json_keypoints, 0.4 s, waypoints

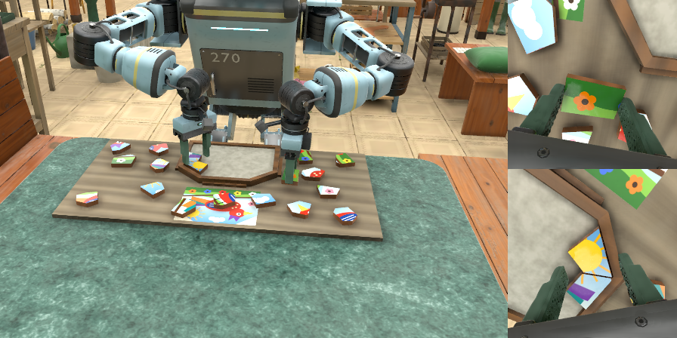R 462 -84 66, -1 -1 -100, 74 -68 0, 59. L 518 181 67, 0 0 -100, -100 10 0, 63. Base. Camera 1633 176 716, -86 -7 -50, -10 100 2
{"right": {"points": [462.9, -82.6, 186.4, 433.1, -56.9, 66.4, 490.9, -110.2, 66.4]}, "left": {"points": [517.5, 181.1, 186.8, 476.4, 184.7, 66.8, 558.7, 176.5, 66.8]}, "base": [0.0, 0.0, 0.000]}

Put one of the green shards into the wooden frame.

{"right": {"points": [434.9, -156.0, 188.1, 415.5, -121.8, 68.1, 452.2, -191.3, 68.1]}, "left": {"points": [469.0, 105.8, 192.6, 436.0, 123.4, 72.9, 500.0, 88.0, 72.4]}}
